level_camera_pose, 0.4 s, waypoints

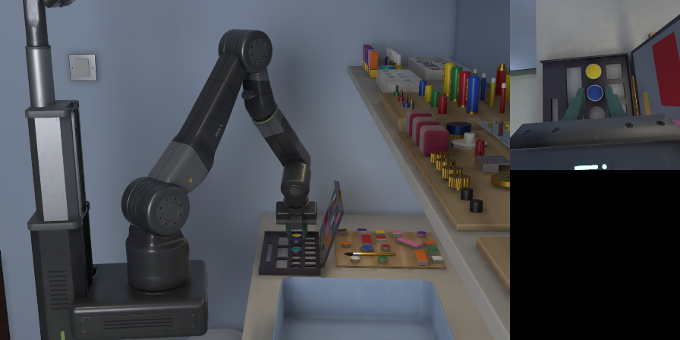R 108 696 1931, 4 85 53, 100 0 -7, 31. Base. Camera 731, 0 25 97, 100 2 0
R527674733504585553600500493031 B500500500

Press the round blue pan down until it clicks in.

R527673733502595531600500493017
